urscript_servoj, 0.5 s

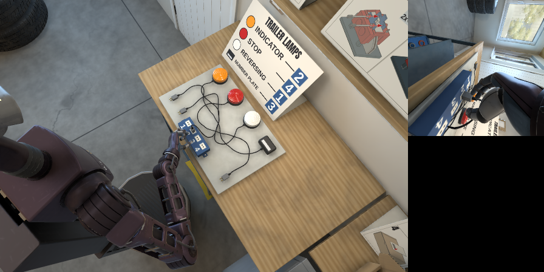R joints -2 41 -48 128 -21 -44 -15, 393 -84 86, 79 -25 -56, 31 95 1, 25, tips 11 20 104, 20 58 105, 6 58 105, -9 35 52, -19 33 47. Torso joints 842. Base. Camera 212 -374 1056, 22 24 -94, 65 -76 -4
servoj([-0.0273, 0.7185, -0.8405, 2.2313, -0.3590, -0.7654, -0.2631])
rq_move(177)
set_thumb([0.011, 0.020, 0.104])
set_index([0.020, 0.058, 0.105])
set_middle([0.006, 0.058, 0.105])
set_ring([-0.009, 0.035, 0.052])
set_little([-0.019, 0.033, 0.047])
set_torso([0.842])
set_base([0.000, 0.000, 0.0000])

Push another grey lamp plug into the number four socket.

servoj([0.1435, 1.0578, -0.8152, 2.3336, 0.2938, -0.7664, -0.2171])
rq_move(176)
set_thumb([0.012, 0.020, 0.105])
set_index([0.020, 0.058, 0.106])
set_ring([-0.009, 0.035, 0.054])
set_little([-0.018, 0.033, 0.049])
set_base([0.000, 0.000, -0.0001])
